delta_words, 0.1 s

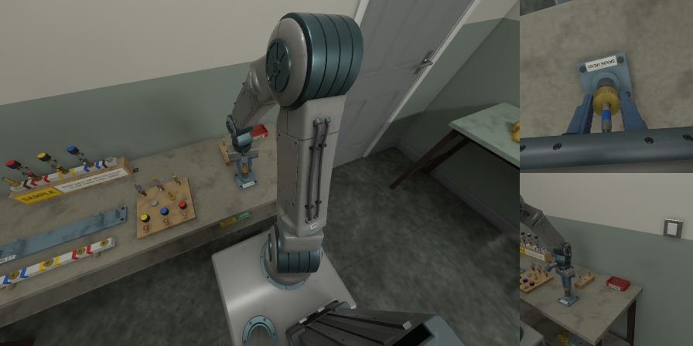R -64 571 454, 0 100 -1, -97 -1 -24, 33. Camera 663, 0 80 60, 100 0 0

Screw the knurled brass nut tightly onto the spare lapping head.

R away 1 cw 31 tipright 1 close 33
